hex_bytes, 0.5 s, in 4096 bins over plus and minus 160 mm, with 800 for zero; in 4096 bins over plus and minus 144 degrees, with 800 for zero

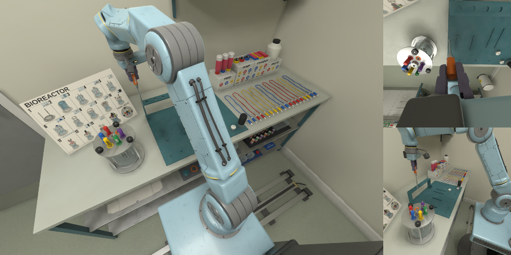R -249 358 557, 0 100 1, 76 0 65, 15. Base. Camera 710, 0 78 63, 100 0 0

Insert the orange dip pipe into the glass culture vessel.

5E52637FD8027FA76BFEA800800800
